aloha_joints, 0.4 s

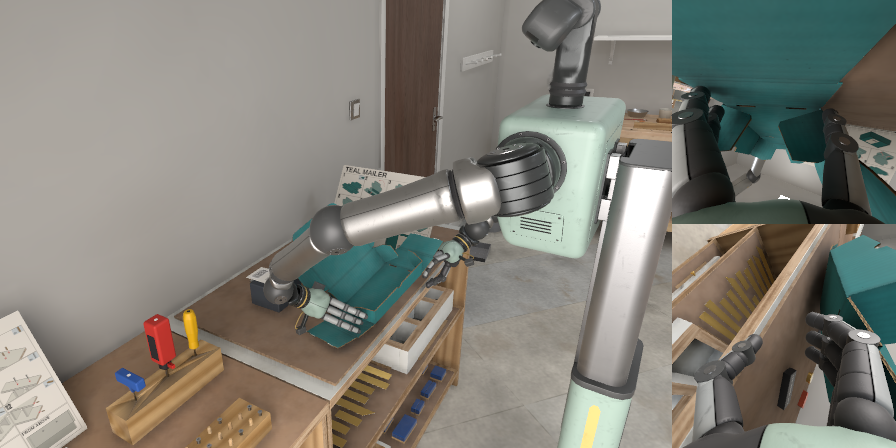R joints 54 69 -117 105 13 14 45, 417 -195 880, 38 76 -52, 20 48 85, 51, tips 0 -35 145, 23 33 147, 0 33 147, -23 33 147. L joints 71 21 -123 47 -27 63 -57, 544 91 867, -34 -73 -59, 93 -34 -11, 117, tips 0 58 152, 23 -85 141, 0 -77 145, -23 -101 129. Torso joints 869. Base. Camera -132 1039 1654, 54 -74 -40, -82 -58 -3
[1.234, 0.362, -2.155, 0.815, -0.465, 1.102, -0.988, 0.93, 0.000, 0.058, 0.152, 0.023, -0.085, 0.141, 0.000, -0.077, 0.145, -0.023, -0.101, 0.129, 0.937, 1.197, -2.036, 1.835, 0.220, 0.246, 0.787, 0.40, 0.000, -0.035, 0.145, 0.023, 0.033, 0.147, 0.000, 0.033, 0.147, -0.023, 0.033, 0.147, 0.869, 0.000, 0.000, 0.000]

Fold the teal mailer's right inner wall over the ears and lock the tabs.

[1.234, 0.362, -2.154, 0.814, -0.465, 1.102, -0.989, 0.92, 0.000, 0.057, 0.152, 0.023, -0.085, 0.141, 0.000, -0.077, 0.145, -0.023, -0.101, 0.129, 0.799, 1.221, -2.025, 1.743, 0.411, 0.373, 0.823, 0.40, 0.000, -0.035, 0.145, 0.023, 0.033, 0.147, 0.000, 0.033, 0.147, -0.023, 0.033, 0.147, 0.869, 0.000, 0.000, 0.000]
